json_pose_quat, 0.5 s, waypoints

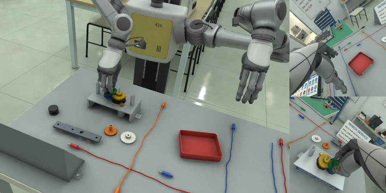R 586 -27 102, 0 0 -100, 99 -10 0, 18, tips 16 32 134, 25 67 135, 7 67 135, -11 44 66. L 601 413 245, 0 0 -100, -100 0 0, 104, tips 9 10 133, 25 -112 135, 6 -113 135, -11 -113 131. Camera 1286 244 648, -78 -15 -61, -27 96 11
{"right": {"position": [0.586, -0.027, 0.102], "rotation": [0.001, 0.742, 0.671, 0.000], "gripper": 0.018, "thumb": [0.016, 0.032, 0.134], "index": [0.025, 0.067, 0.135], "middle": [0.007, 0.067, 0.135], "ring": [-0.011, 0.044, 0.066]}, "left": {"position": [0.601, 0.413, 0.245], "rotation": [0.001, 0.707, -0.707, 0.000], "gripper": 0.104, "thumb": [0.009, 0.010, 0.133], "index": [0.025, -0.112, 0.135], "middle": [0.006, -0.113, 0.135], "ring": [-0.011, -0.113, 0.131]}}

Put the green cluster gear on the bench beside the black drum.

{"right": {"position": [0.587, -0.027, 0.132], "rotation": [0.000, 0.739, 0.674, -0.001], "gripper": 0.003, "thumb": [0.016, 0.037, 0.134], "index": [0.025, 0.065, 0.135], "middle": [0.006, 0.065, 0.134], "ring": [-0.011, 0.044, 0.065]}, "left": {"position": [0.601, 0.413, 0.246], "rotation": [0.001, 0.707, -0.707, -0.001]}}
